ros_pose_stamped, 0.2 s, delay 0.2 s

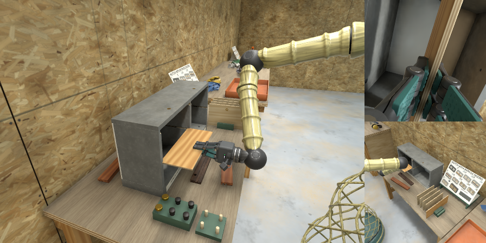R 759 -100 164, 98 -21 0, 0 0 100, 6. Base. Camera 695 654 632, 16 -90 -42, -99 -17 -1
pose: {position: {x: 0.7585, y: -0.0996, z: 0.1636}, orientation: {x: 0.551, y: 0.442, z: 0.445, w: 0.550}}
gripper: {position: 0.0055}
base: {forward: 0.0000, left: 0.0000, turn_left: 0.000}

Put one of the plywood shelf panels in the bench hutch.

pose: {position: {x: 0.8034, y: -0.1091, z: 0.1637}, orientation: {x: 0.551, y: 0.441, z: 0.445, w: 0.551}}
gripper: {position: 0.0003}
